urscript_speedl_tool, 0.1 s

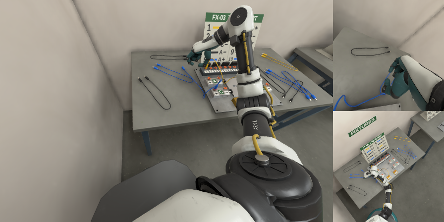R 170 333 492, -1 100 -2, -98 -1 21, 11, tips 17 29 106, 17 66 108, 7 44 74, -10 40 66, -21 39 59. Base. Head -27 48. Camera 487, 6 84 55, 100 -7 0

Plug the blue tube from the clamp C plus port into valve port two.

speedl(in_tool([-0.234, 0.063, 0.020, 0.02, -0.82, 0.03]), a=5)
rq_move(226)
set_thumb([0.000, 0.000, 0.000])
set_index([0.000, 0.000, 0.000])
set_middle([0.000, 0.000, 0.000])
set_ring([0.000, 0.000, 0.000])
set_little([0.000, 0.000, 0.000])
set_base([0.000, 0.000, 0.00])
set_head([0.00, 0.00])
